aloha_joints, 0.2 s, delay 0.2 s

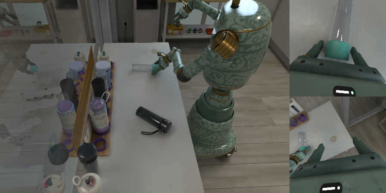R joints 8 51 8 130 75 -91 45, 479 -357 264, 69 12 -71, 17 -99 -1, 92. L joints 40 -2 -72 74 17 -101 -61, 504 -9 26, 66 21 -72, 30 -95 0, 87. Torso joints 319. Base. Camera 91 1280 1074, 25 -67 -70, -93 -37 2
[0.692, -0.026, -1.252, 1.285, 0.290, -1.756, -1.059, 0.79, 0.133, 0.896, 0.142, 2.263, 1.315, -1.591, 0.786, 0.84, 0.319, 0.000, 0.000, 0.000]

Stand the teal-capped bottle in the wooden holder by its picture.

[0.692, -0.028, -1.251, 1.285, 0.290, -1.758, -1.060, 0.30, 0.133, 0.896, 0.142, 2.263, 1.315, -1.591, 0.786, 0.84, 0.319, 0.000, 0.000, 0.000]
